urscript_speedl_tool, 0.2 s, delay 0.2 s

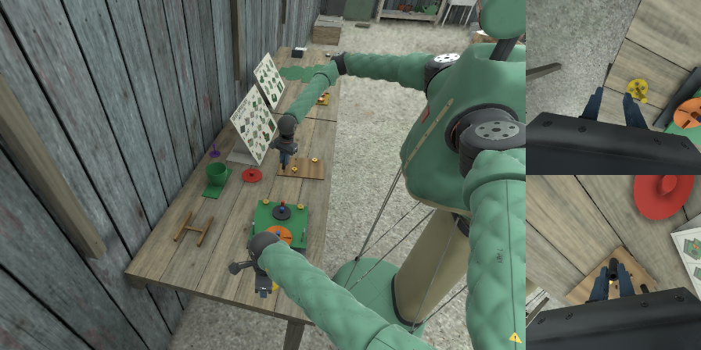R 118 854 1082, 0 100 0, -78 0 62, 16. L 15 822 420, 0 100 1, 6 -1 100, 36. Base. Camera 944, 1 66 75, 100 -2 0

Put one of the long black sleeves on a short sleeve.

speedl(in_tool([0.224, -0.077, -0.060, 0.03, 0.04, 0.00]), a=5) # right
rq_move(255) # right
speedl(in_tool([0.003, -0.002, 0.003, 0.00, 0.00, 0.00]), a=5) # left
rq_move(171) # left
set_base([0.000, 0.000, 0.00])
